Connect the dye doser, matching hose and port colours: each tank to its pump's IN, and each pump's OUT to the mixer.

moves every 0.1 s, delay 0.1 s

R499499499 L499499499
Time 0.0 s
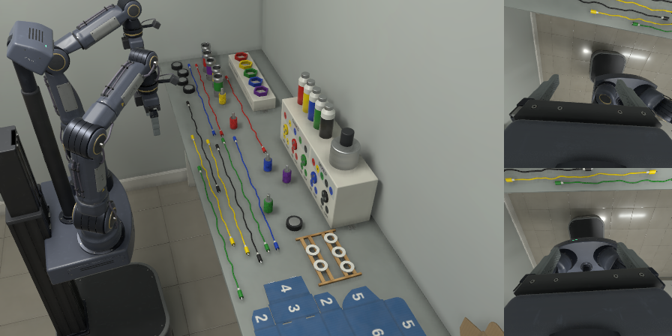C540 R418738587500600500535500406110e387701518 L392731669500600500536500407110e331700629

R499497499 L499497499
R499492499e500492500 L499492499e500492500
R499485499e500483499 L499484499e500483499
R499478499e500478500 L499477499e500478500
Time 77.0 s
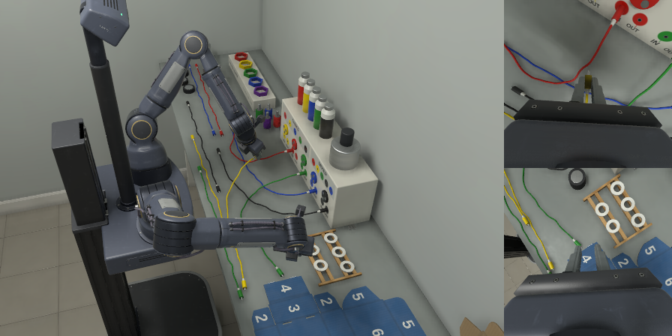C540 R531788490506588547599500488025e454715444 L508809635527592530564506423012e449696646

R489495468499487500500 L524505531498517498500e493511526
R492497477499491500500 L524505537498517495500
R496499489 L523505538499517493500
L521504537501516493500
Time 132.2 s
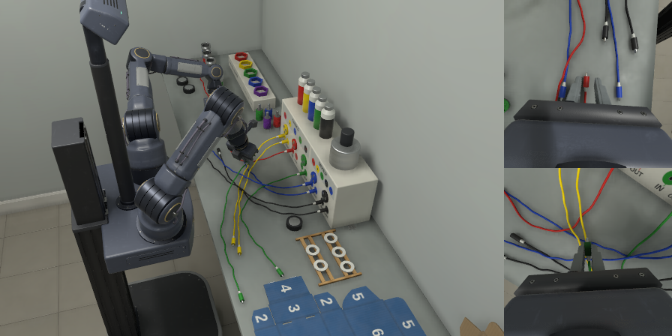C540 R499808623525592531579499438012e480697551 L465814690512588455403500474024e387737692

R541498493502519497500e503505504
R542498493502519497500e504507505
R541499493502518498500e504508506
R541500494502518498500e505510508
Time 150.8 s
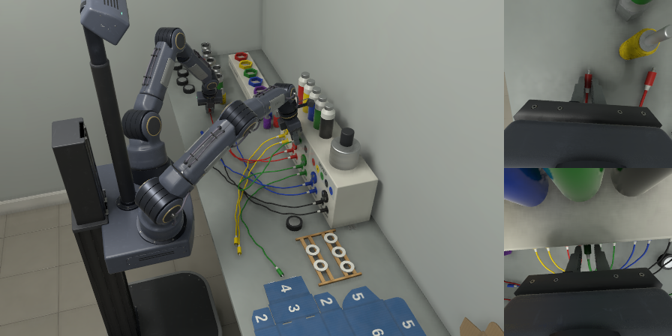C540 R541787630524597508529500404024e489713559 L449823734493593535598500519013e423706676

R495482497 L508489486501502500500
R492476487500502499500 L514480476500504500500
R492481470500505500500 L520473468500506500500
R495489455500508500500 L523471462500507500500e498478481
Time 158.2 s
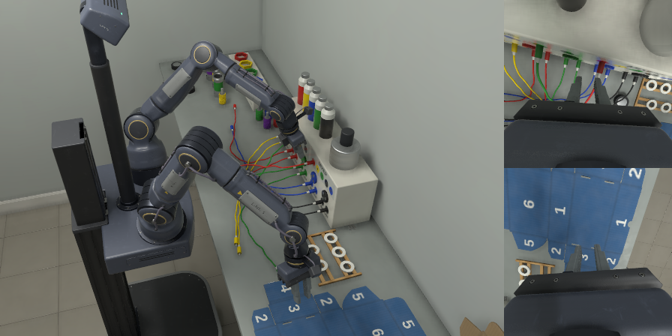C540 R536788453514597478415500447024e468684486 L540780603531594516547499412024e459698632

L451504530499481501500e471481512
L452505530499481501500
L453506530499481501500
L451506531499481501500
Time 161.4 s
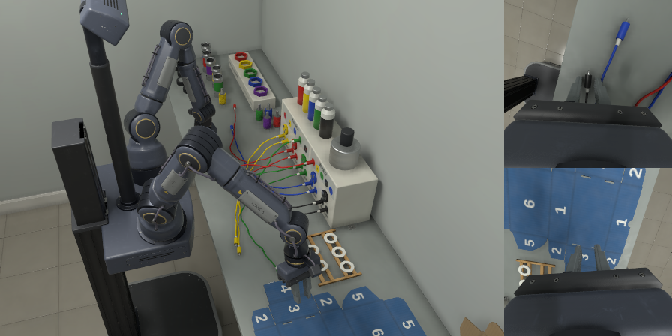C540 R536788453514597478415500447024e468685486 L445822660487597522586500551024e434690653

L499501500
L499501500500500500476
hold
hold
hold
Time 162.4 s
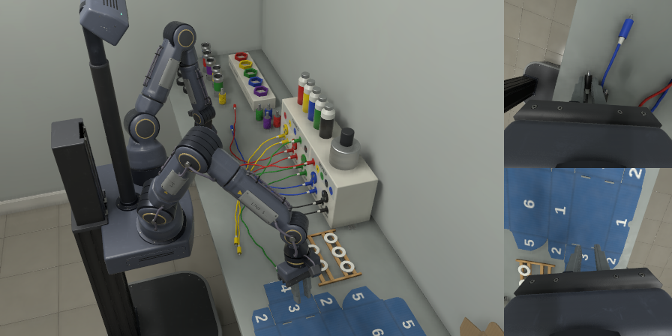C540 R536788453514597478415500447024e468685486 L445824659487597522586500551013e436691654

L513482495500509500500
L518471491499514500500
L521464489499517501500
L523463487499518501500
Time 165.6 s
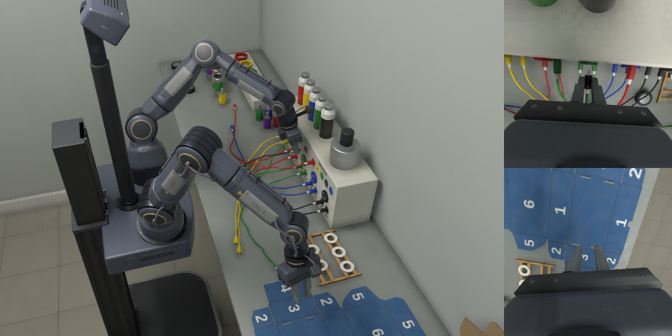C540 R536788453514597478415500447024e468684486 L541788615525597507529500404013e459702642

L498499501
L499500501
L503499502
L507499503500500501500
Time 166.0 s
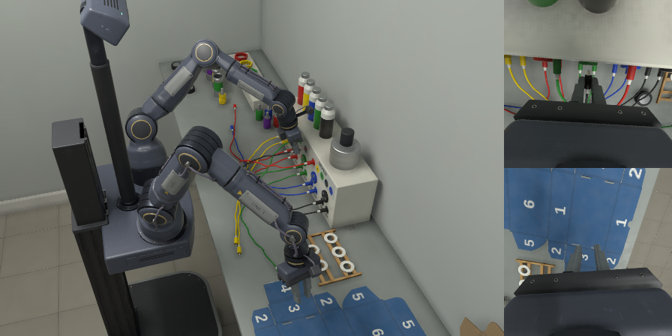C540 R536788453514597478415500447024e468685486 L541788615525597508529500404013e459702642

L510499504e508511502
L511499504500500499500
L511499504500500498500
L512498504
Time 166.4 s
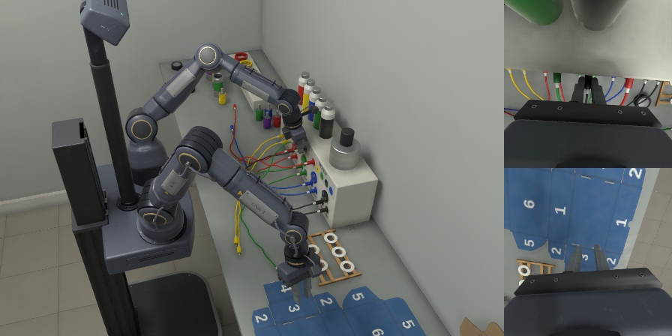C540 R536788453514597478415500447024e468685486 L545788617524597507529500404013e462706642

L515498506501500496500
L519498507
hold
L513498505
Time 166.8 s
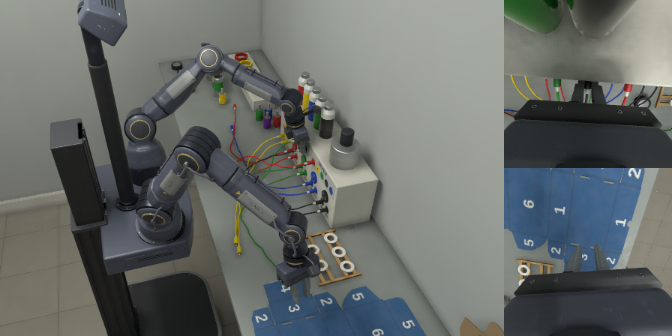C540 R535788453514597478415500447024e468685486 L546788617523597508529501404013e464708641

L505498503500500497500
L496498500500500498500
L495498499500500499500
L495498499
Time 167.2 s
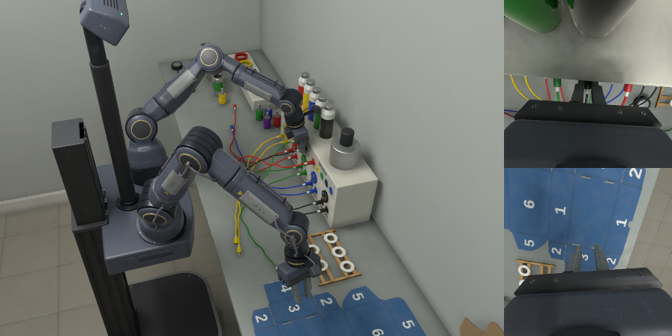C540 R536788453514597478415500447024e468685486 L546788617524597508529500404013e463707641

hold
hold
L496498499499500500511
hold
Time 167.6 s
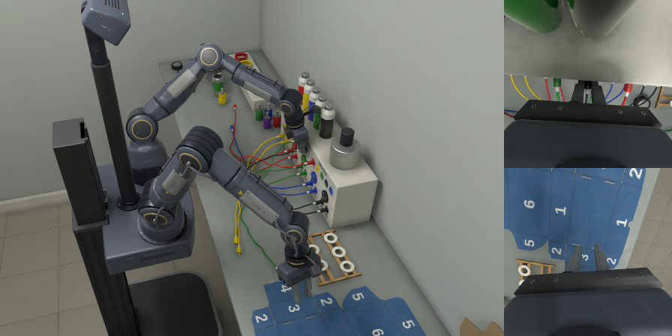C540 R536788453514597478415500447024e468684486 L546788617524597508529500404013e463706641

hold
hold
hold
hold
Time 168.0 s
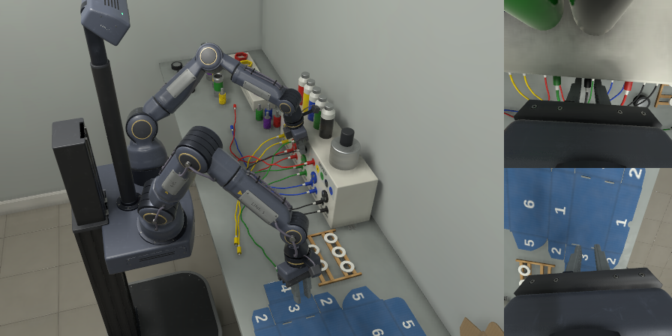C540 R536788453514597478415500447024e467684486 L545788617524597507529500404024e462706642

R499500503 L498499501
R493502511500502500500 L491490499500499500500
R485504521500504500500 L483480497500497500500
R478507532500506499500 L475475498500491500500
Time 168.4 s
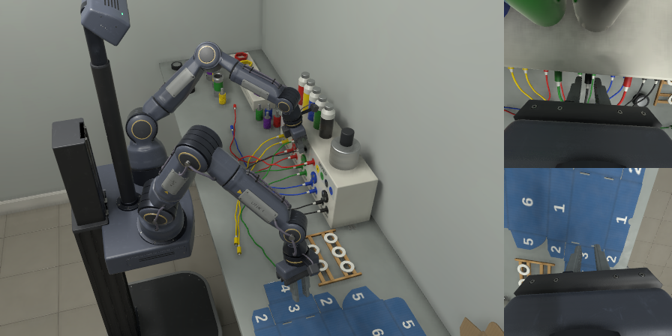C540 R534789456513597478414500448024e467684487 L543785616524597507530500405024e461705642

R474510539500508500500 L471478503500485500500
R471512544500509500500 L465489513500482500500
R471513544500509500500 L461501523500481500500
R470513546500509500500e496495509 L457508530500480500500
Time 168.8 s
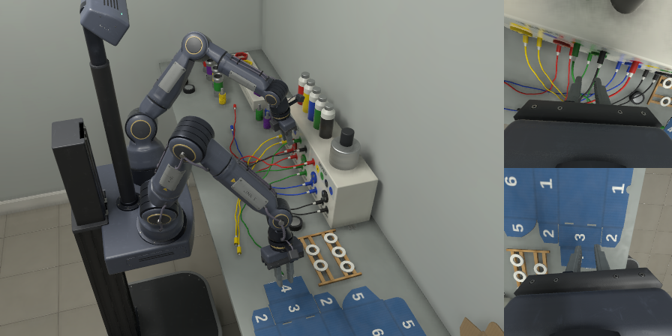C540 R523794472511597476409500458024e463681491 L531778619522597512550500413024e452695641

R470512545500510500500e498497509 L457511532500481500500e473487512
R471512544500510500500 L457513533500482500500
R470514545500510500500 L456514535500481501500
R470514545501509500500 L456514534500480501500
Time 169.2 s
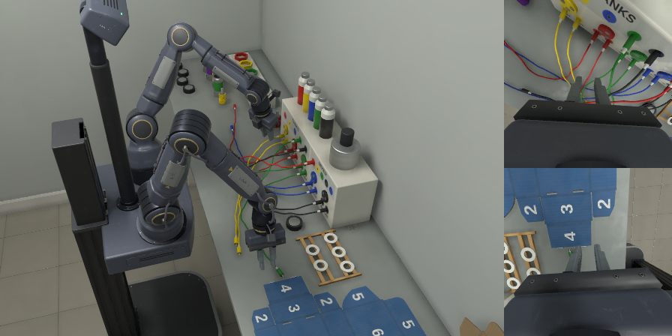C540 R511800491508596475404500471024e462679496 L512784633518597518572500430024e439689646

R471514544501509500500 L457515534500481500500
R472514543500510500500 L458515533500482500500
R471516544500510500500 L457516534500481500500
R472516541501509500500 L458516534500481500500
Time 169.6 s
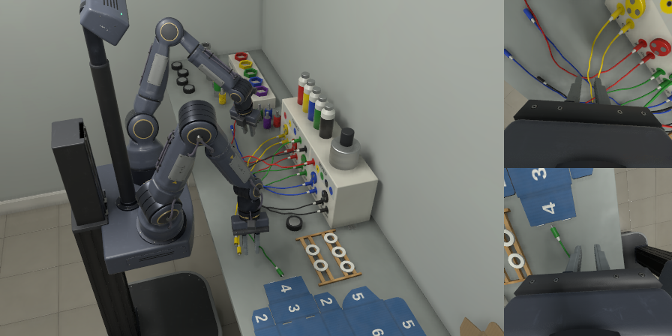C540 R499806510504596474401500484024e466679506 L494790647512597522588500453024e429684648

R475517537501508500500 L457517535500481500500
R482516526501506500500 L458516534501482501500
R489513515 L459516533501482501500
R495508506 L458517532500482500500
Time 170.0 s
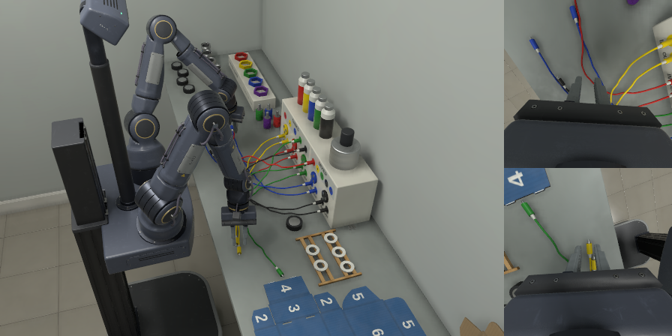C540 R490813524502597474400500494024e471681521 L476798662505597525598500479024e421683649

L457517532500482500500
R499500499500501500500 L458517532500482500500e492504510
L458518533500482501500
R500499500500500500500 L462519530500484501500
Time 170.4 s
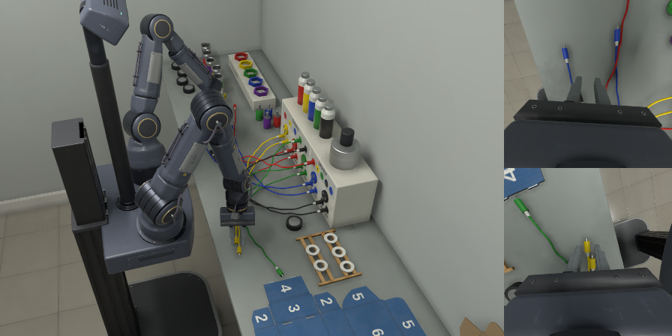C540 R489814525501597474400500495024e473682524 L459805676498597525600500506024e417683652

L465519528501486500500
R499500499 L474517520501490499500
L484513511501494500500
L493507504
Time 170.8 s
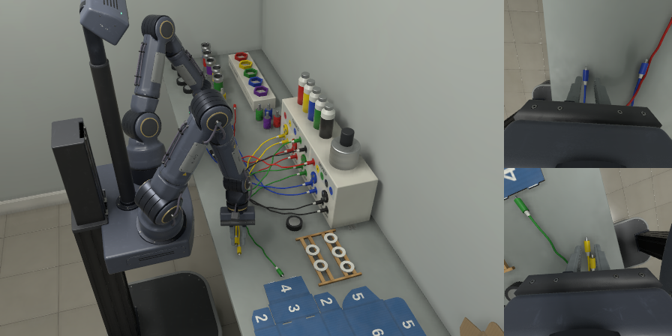C540 R489814525502597474400500495024e473682525 L445814686494597525597500525024e418687657

hold
L499499499
hold
hold
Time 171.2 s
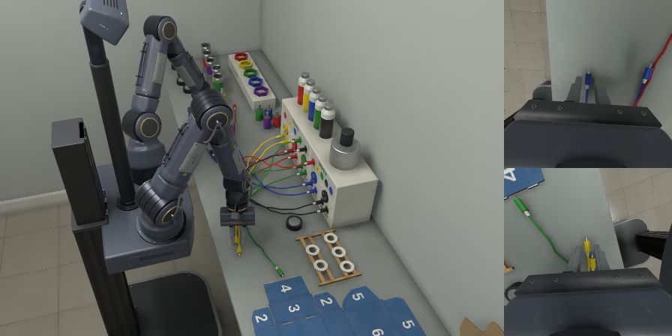C540 R489814525502597474400500495024e473682525 L445815687493597525597500525024e419687657

L500499499
R500500498 L501499499
L501499498
R500500498
hold
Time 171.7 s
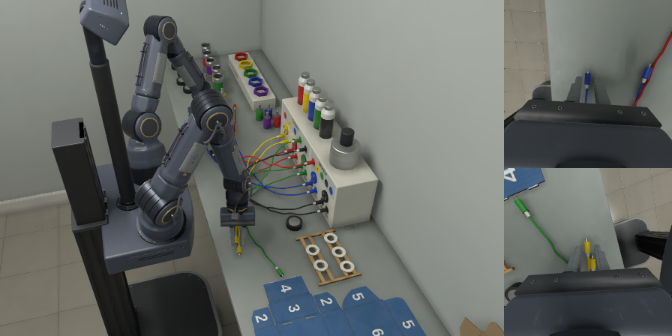C540 R489815524501597474400500495024e473683524 L445815686493597525597500525024e419687657

hold
hold
L499510499
L499520499500499499500
L500522499
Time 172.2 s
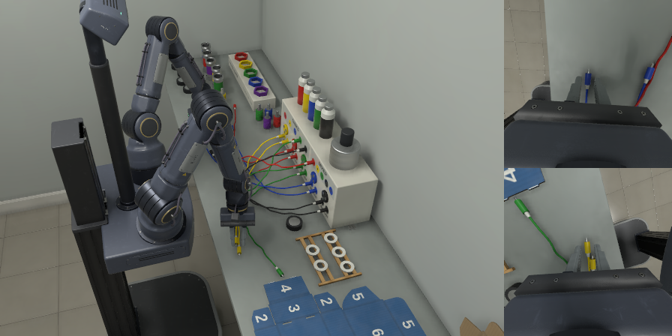C540 R489815524502597474400500495024e473683524 L445819686493597525597500526024e423689659

L500517499500500500500
L499510499
hold
hold
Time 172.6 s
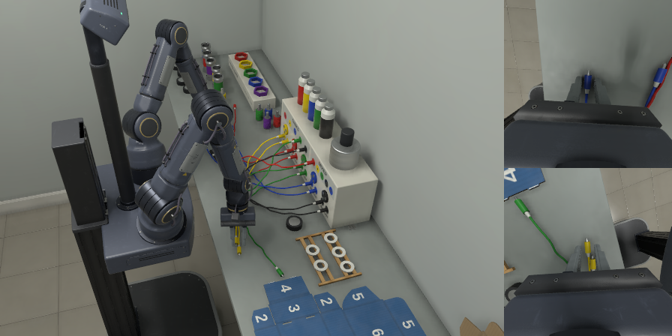C540 R489814524502597474400500495024e473683524 L445824686493597525597500526024e428692660

L499501499500500500477
hold
hold
hold
hold
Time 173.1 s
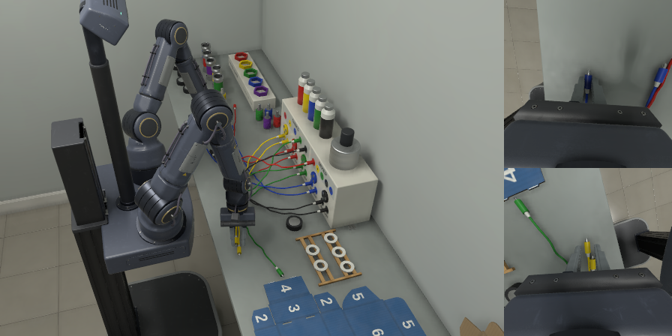C540 R489815524502597474400500495024e473683524 L445824686493597525597500526013e428692660

hold
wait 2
L506492497500504500500
L513482493500509500500
L519472489499514500500
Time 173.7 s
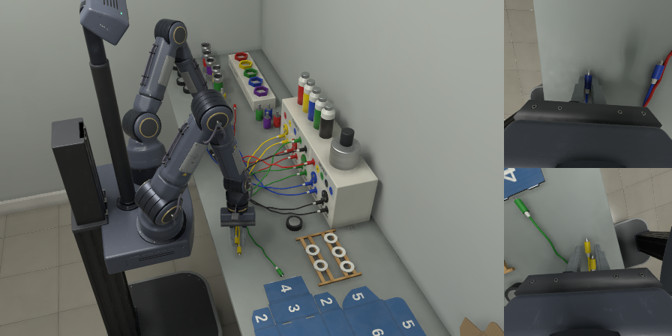C540 R489815524501597474400500495024e473683524 L447822686494597525598500522013e427692660

L524467485499517500500
L527466484499518501500
L529467483499518501500
L531468482500519500500
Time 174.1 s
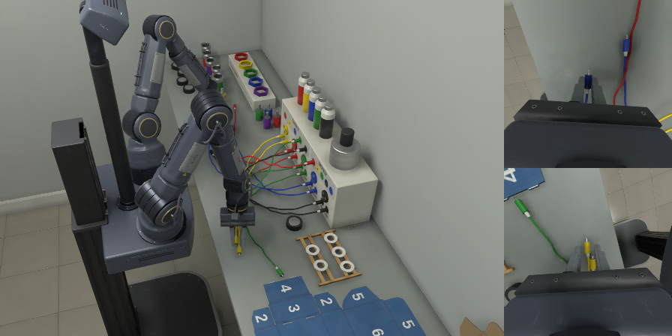C540 R489814524502597474400500495024e473683524 L457808680499597525600501498013e419685655

L531470482501519499500
L532473481501518499500
L533475480500519499500
L535477479500519499500
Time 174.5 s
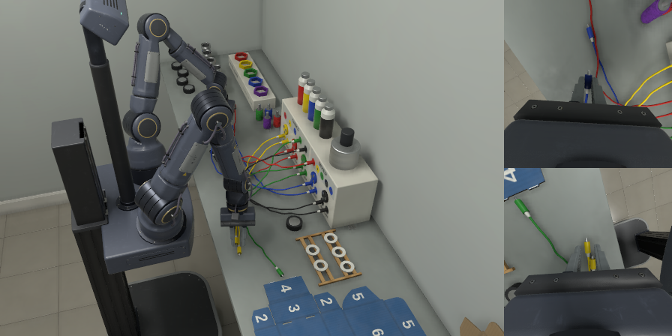C540 R489814524502597474400500495024e473683524 L471796672507597525596501471013e414682651

L535480479500519499500
L536484478500518499500
L537486477500518500500e514506505
L538488475500519500500
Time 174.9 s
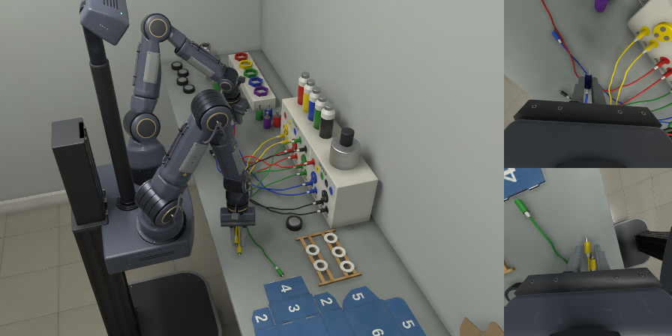C540 R489815524502597474400500495024e473683524 L489788662515597521582500442013e418683651

L539490475500519499500
L539492475500518499500
L540493475500519500500
L541495475500519500500
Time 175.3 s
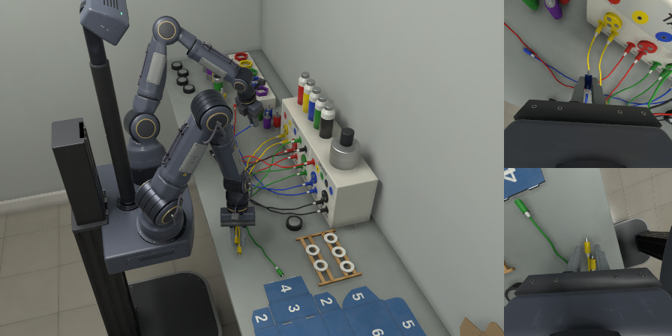C540 R489815524502597474400500495024e473683524 L504785653520597517566500425013e425685652

L540496476500519499500
L538498478500518499500
L537500481500517499500
L530507490500514500500
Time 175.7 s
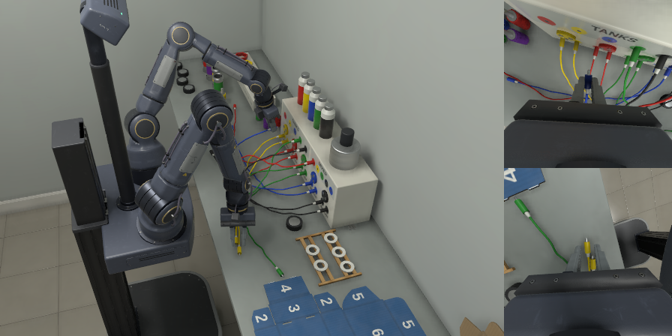C540 R489815524502597474400500495024e473683524 L523784643524597510540500408013e440693652

L523512498500511500500
L516510503500507499500
L511504503
L505500502
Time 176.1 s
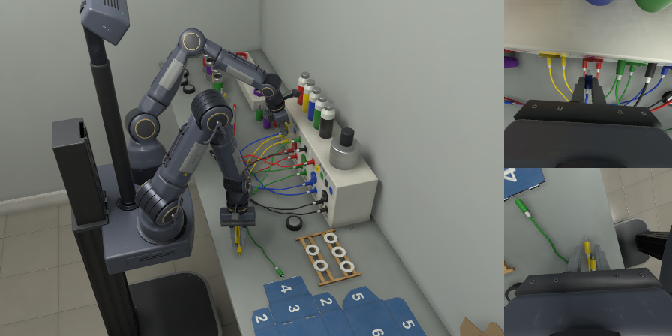C540 R489815524502597474400500495024e473682524 L531788643525597507529500404013e447699654

hold
hold
hold
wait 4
R500511501500499500500 L503499501
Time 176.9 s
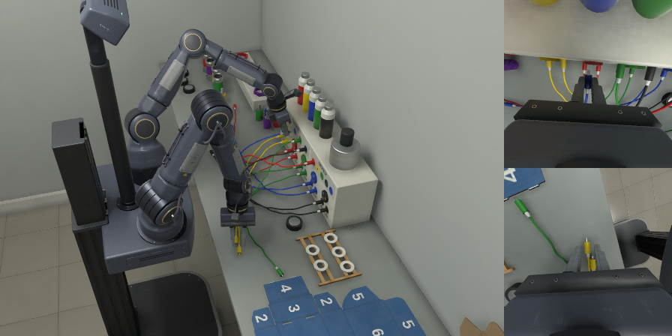C540 R489815524501597474400500495024e473683524 L532788643525596507529500404013e447699654

R501521502500498500500e516515530 L508500502500500501500
R501523501e515518537 L512500503
R500517500500500500476e509515530 L512499503501501499500e508509502
R499510500e504509518 L511498502
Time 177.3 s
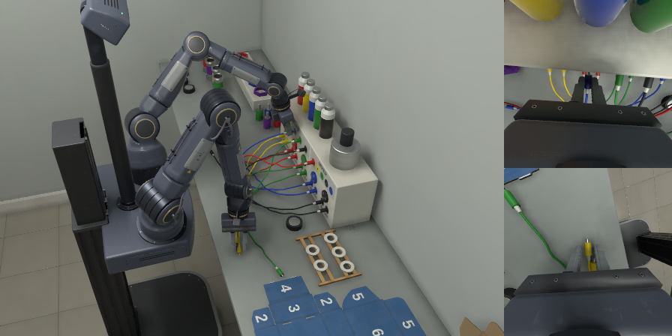C540 R490822525502597474400500493024e478687534 L536788644524597507529500404013e450701654

Re501503506 L512498504500500497500
R500501500 L516498505501499496500
L519498506
L519498506501500495500
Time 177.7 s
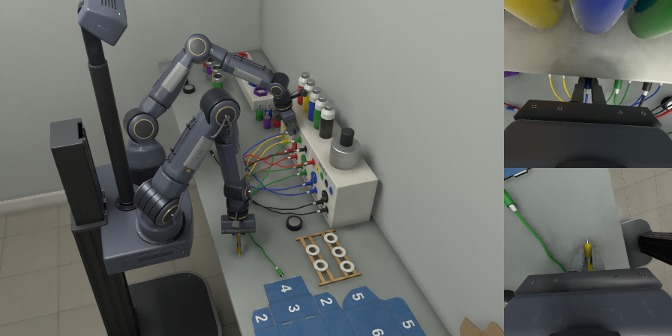C540 R489824525502597474400501494013e478690539 L537788645523597508529501404013e452704654

L514498505
L505498502501500496500
L496498500500500498500
L495498499500500499500
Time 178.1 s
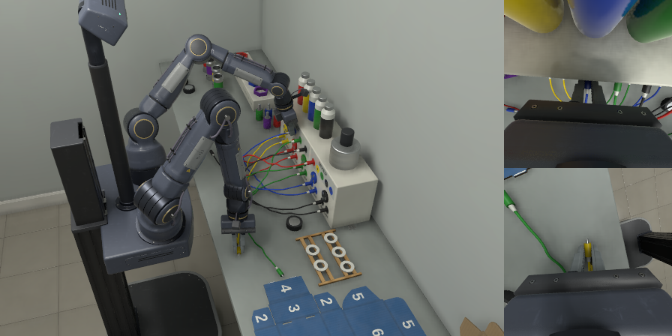C540 R489824525502597474400500494013e478690539 L538788645524597507529500404013e452704654

hold
hold
L496498498500500500511
hold
hold
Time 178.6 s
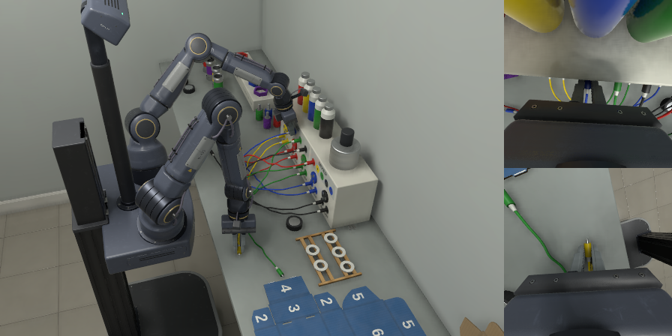C540 R490824525501597474400499494013e478689538 L538788645525597507529500404013e451703654

hold
hold
hold
R500500499500499500500 L498498500
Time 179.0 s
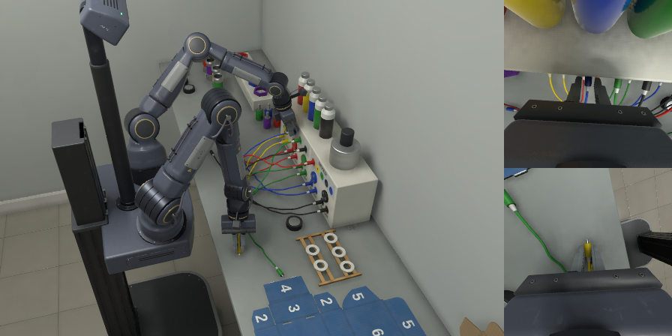C540 R490824525502597474400500494013e478689539 L537788645525597507529500404024e450702654

R502492501500495500500 L492490498500499500500
R504481502500491500500 L485481495500497500500
R504470504500487500500 L481477494500491500500
R506464506500484500500 L481479495500485500500
